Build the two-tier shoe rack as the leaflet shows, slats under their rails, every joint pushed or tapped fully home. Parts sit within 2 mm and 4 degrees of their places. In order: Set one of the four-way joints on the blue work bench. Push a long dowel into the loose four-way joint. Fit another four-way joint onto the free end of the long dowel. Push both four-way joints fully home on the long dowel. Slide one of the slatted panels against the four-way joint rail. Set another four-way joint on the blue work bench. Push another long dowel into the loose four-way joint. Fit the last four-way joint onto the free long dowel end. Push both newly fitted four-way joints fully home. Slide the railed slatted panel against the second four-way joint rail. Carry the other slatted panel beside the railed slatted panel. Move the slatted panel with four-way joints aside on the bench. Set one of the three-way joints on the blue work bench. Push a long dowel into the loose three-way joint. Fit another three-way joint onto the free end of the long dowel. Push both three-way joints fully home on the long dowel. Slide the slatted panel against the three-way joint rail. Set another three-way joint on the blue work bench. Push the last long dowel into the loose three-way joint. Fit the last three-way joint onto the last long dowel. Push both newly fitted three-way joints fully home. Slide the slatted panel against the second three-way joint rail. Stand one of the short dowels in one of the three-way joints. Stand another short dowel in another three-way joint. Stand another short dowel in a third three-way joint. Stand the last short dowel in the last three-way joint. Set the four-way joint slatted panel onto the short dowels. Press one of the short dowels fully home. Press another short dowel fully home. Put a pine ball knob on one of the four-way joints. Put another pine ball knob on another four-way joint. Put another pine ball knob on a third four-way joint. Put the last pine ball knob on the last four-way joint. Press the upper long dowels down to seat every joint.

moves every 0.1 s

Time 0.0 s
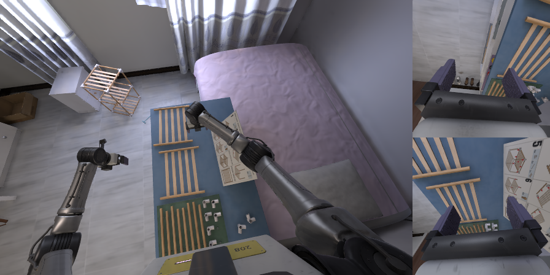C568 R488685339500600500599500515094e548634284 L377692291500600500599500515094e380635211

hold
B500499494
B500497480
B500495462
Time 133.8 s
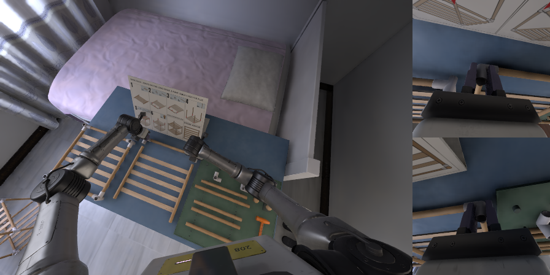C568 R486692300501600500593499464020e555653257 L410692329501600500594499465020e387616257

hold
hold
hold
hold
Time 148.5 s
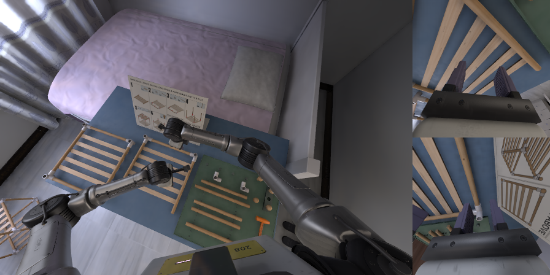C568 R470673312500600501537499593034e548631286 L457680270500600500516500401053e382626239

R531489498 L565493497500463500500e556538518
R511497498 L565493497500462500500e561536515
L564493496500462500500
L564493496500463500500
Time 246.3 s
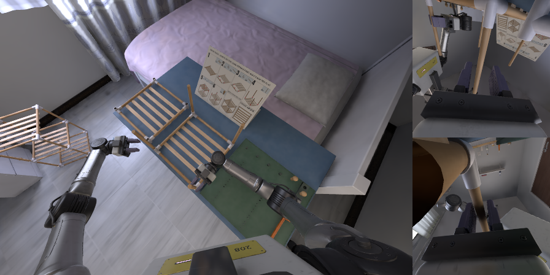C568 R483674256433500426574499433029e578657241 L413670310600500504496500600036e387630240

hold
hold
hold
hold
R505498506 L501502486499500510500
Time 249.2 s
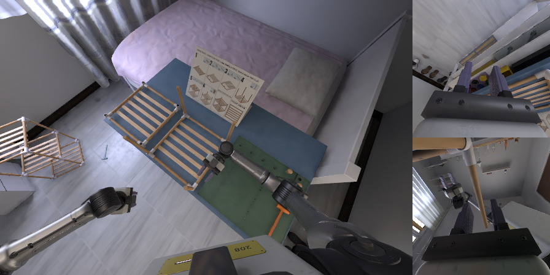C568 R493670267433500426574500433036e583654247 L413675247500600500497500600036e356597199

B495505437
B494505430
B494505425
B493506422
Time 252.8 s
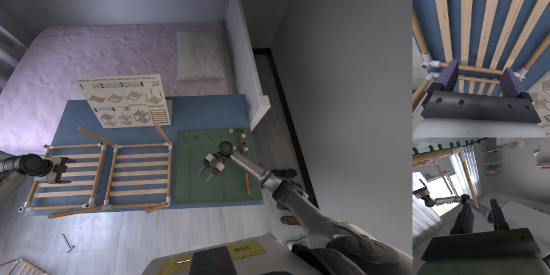C568 R493670267432500426574500432036e583654247 L332671278500600500497500600083e354592206

L454503483
L470512487
L485519493e503509509
L495515498
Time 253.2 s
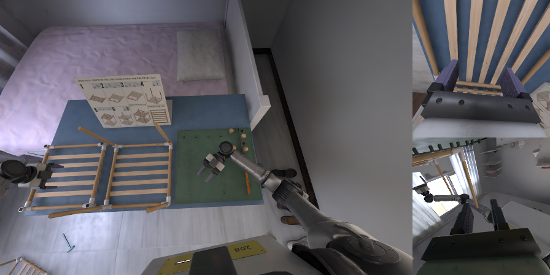C568 R493670267433500426574500433036e583654247 L318675273500600500497500600083e355595209

hold
hold
hold
hold
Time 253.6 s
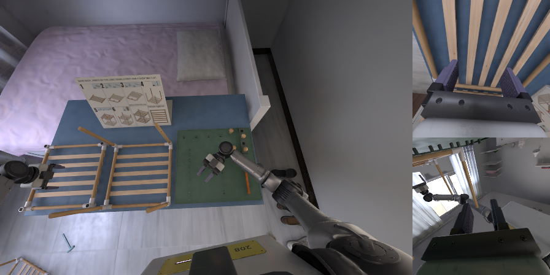C568 R493670267433500426574500433036e583654247 L317676273500600500497500600083e355595209

hold
hold
hold
hold
L500522500
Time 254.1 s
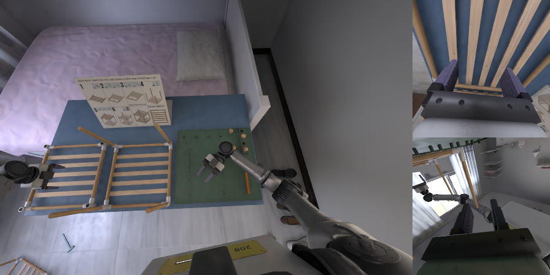C568 R493670267433500426574500433036e583654247 L317677273499600500497500600083e355595209

L499541500
L502543500499500499500
L501532500
L499521500
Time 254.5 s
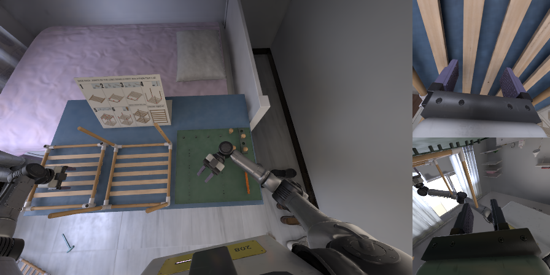C568 R493670267433500426574499433036e583654247 L317693273501600499497501600083e361606216

L499513499
L500507499
L500503500500500500460
L500501501500500500460
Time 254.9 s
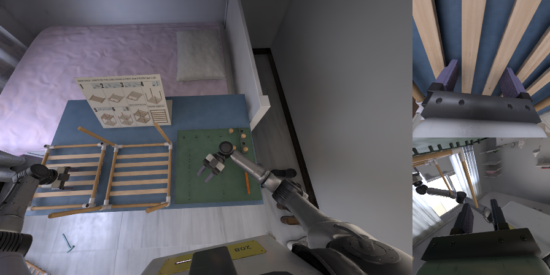C568 R493670267433500426574499433036e583654247 L317696273501600499497501600083e362609218

L500501501500500500460
L500501500
L500501500500500500460
L500500500500500500460
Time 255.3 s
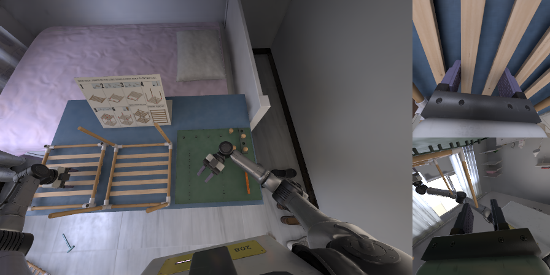C568 R493670267433500426574500433036e583654247 L317696273501600499497501600071e363609219

L500500500500500500490
L500500500500500500490
L500500500500500500490
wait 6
L499500499
hold
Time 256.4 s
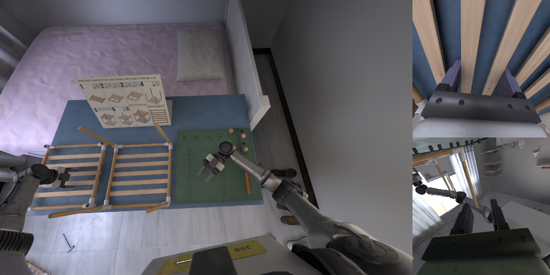C568 R493670267433500426574500433036e583654247 L317696273501600499497501600070e363609219

hold
hold
R493492495514502515509 L500485500
R486485489527504530500 L500469500
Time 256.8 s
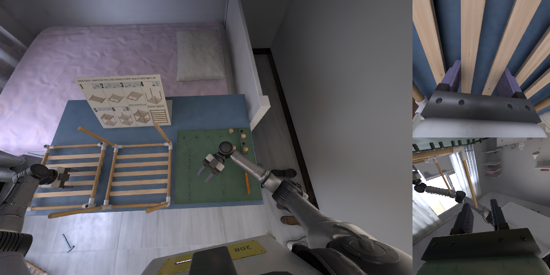C568 R492669266432501427573511432036e583655245 L317694273501600499497501600070e361608217

R481482486533504536500 L498457499
R481482487534504536500 L499452499501500498500
R483481488535505535500 L501451501501500497500
R483481489535505535500 L502452501501500496500
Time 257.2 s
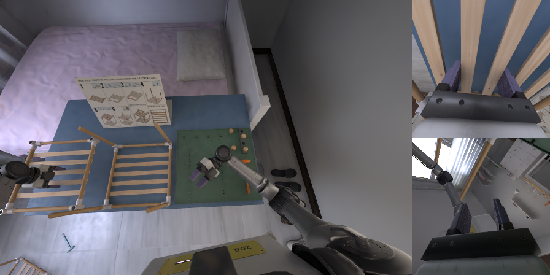C568 R485661261427501432546574451045e579657238 L317675272502600500497500600070e356596209

R483482488536504534500 L502453501500500496500
R482482488536504533500 L501452501500500496500
R482481488537505532500 L501452501500500496500
R483482488537505532500 L502453500501500496500
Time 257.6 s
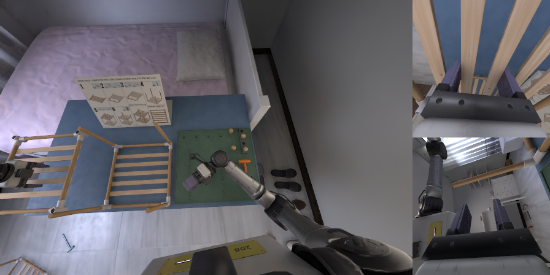C568 R477653256422501437501600500045e574660231 L318655273508600499497501600070e353586205

R483482487538504531500 L502453500501500496500
R483482487539504530500 L501453500500500497500
R482482488539505530500 L501453501500500497500
R482482488540505530500e486503486 L501453501501500496500
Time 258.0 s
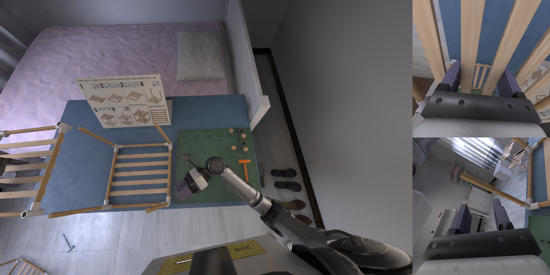C568 R469645251418500443462574555045e569661225 L319636273514599499497501600070e351578202

R482483487540504528500e486503488 L502453500501501496500
R482484487539504526500e488501491 L502454500500501496500
R480487487534504523500e488500492 L504454501500500496500
R481491488526503517500e488500493 L508455501501500497500
